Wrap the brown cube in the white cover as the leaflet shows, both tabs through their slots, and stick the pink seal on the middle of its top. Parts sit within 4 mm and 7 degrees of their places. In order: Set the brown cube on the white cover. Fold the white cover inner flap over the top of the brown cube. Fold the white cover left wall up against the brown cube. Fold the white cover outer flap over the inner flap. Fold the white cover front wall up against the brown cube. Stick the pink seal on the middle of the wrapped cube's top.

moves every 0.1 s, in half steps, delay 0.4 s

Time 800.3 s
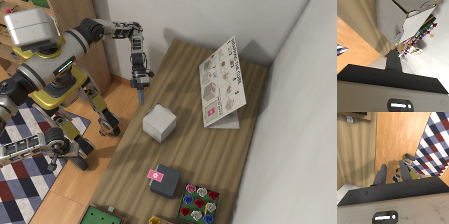C561 R401779343501600493400500496035e333727324 L473783417511558419556429457000e456772530

R510500502503496497500
R526502506506490495500
R544502512511484491500e525514495
R565502518517478486500e534522494
R580502523521472482500e541530496 Le500504497
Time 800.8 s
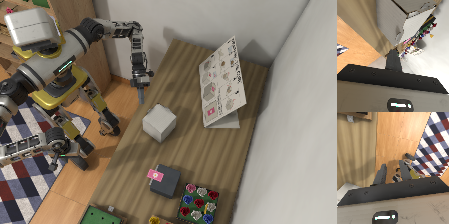C561 R402779343501600493400501495035e333727324 L473783418511558419556429456000e456772530

R594500530525468474500e550540500
R606498535528468468500e548548501
R616496537531468463500e553560507
R622494538535470454500e554570514
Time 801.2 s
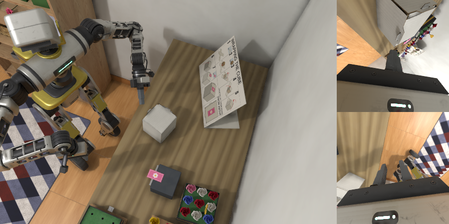C561 R414779346510599504402510482035e338730323 L473783418511558419556429456000e456772530

R621492534535476449500e547576521
R615494523535484446500e543584529
R608498510535494446500e538590538
R597510493534504447500e531588545
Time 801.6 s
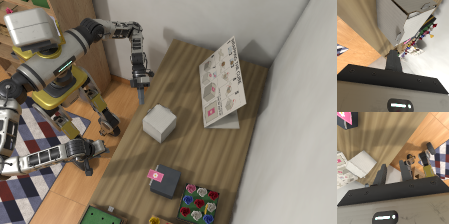C561 R438779354530590531415540464035e350741323 L473783418511558419556429457000e456772530

R583522477531512453500e522586550
R565538463526520459500e513582555
R549552456523526465500e506574556
R532560454519528473500e499564554
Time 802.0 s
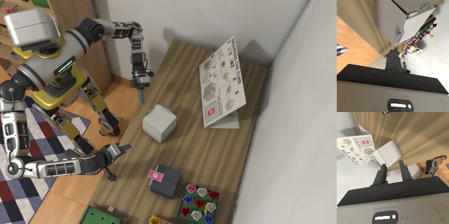C561 R462778357556561556442577473035e361758330 L473783418511558419556429456000e456772530

R519566457514528483500e496554548
R510562465511524488500e495542541
R502550475506520492500e496530532
R500534484505514496500
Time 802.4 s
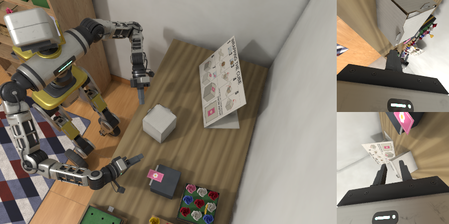C561 R475787349578531554465594497035e364776341 L473783418511558419556429456000e456772530

R499516493
R500506497
hold
hold
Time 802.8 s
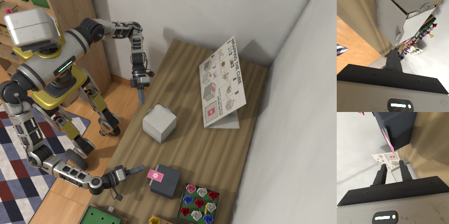C561 R477799342588520542474596509035e364785350 L473783418511558419556429456000e456772530

R507500496499500498497 L514496485513520494500e531506460
R516502491499500496493 L529490472529540488500e567502422
R522506489499500496500 L535486467534548487500
R520504493499500496496 L533484471532550485500
R518502493499500496500 L532484473532550485500
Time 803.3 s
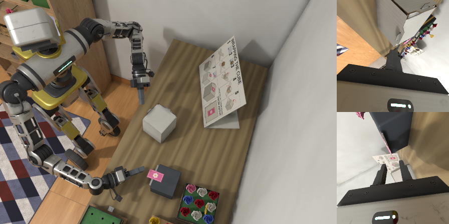C561 R477800342589520541474596510035e364786351 L473783418511558419556429456000e456772530

R519504492497500497496 L535486473532548485500
R521504490497500497500 L538490473532548485500
R518504493499498496480 L538494473532548485500
R512502495 L538498473532548485500
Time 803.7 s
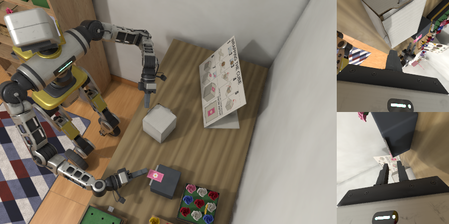C561 R481801340590517541477597509024e369785352 L479781411492575434529439426000e471770511

L538502473534548484500e525432413
L542506475534548484500e520418419
L543504476532546485500e509418418
L542504475531546487500e496428412
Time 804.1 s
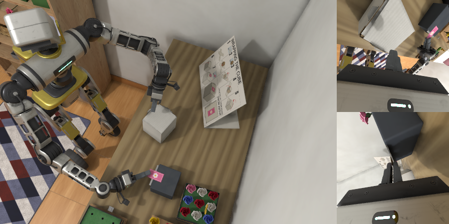C561 R485802338590515542480598508000e375783353 L487778405481590460492458409000e481761489

L540504476528544487500
L527502485518528490500
L510500494506510495500
hold
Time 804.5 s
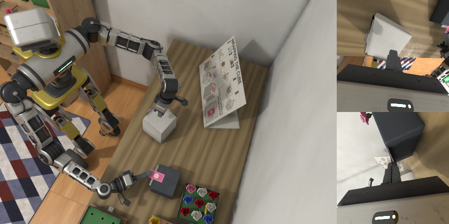C561 R486802338590515542481598507000e376782353 L496779400482598492455485412000e485745470

hold
hold
hold
R487482503
